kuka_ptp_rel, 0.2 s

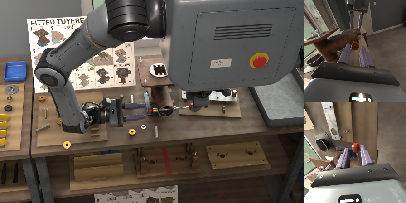R joints 26 29 -90 115 -24 -86 26, 254 -29 942, 41 0 -91, -91 2 -41, 34. L joints 30 40 -118 59 54 64 -146, 265 165 914, -1 -100 -2, -88 2 -47, 31. Torso joints 634. Base. Camera -872 362 2075, 71 -15 -69, -17 -99 4

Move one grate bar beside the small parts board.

R: PTP_REL {A1 -9.42, A2 2.46, A3 11.47, A4 5.07, A5 0.27, A6 -3.12, A7 -5.88}
L: PTP_REL {A1 2.42, A2 2.27, A3 -2.47, A4 3.79, A5 -3.04, A6 -3.31, A7 3.75}
L: GRIP(42.1)
